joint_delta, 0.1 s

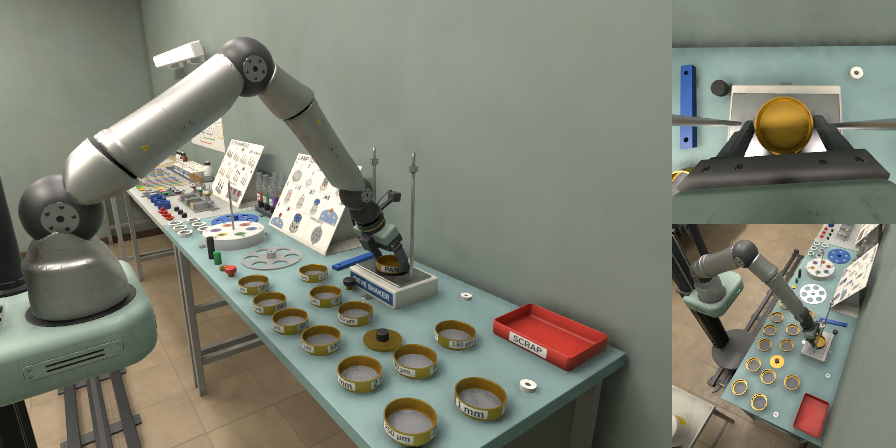R joints 6 51 7 93 -11 7 2, 711 -1 80, 50 5 -87, 10 -100 0, 88. Torso joints 578. Base. Camera 44 -810 500, 51 81 -29, 84 -54 -3

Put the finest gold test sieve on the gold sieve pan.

R502493501510500497500505
